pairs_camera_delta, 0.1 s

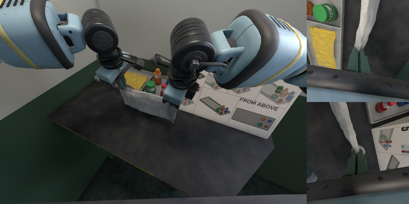R 73 2 383, 3 47 88, 47 -78 40, 2. L -119 -63 440, 1 47 88, -46 79 -41, 2. Base. Camera 434, 0 -66 -75

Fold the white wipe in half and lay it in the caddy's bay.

R: position x=-41 y=-31 z=+18 rotation rx=+5.0 ry=-3.2 rz=-0.6 grip=-2 | L: position x=-42 y=-31 z=+17 rotation rx=+4.0 ry=-1.0 rz=-1.1 grip=-2 | base forward=+0 left=+0 turn_left=+0.0
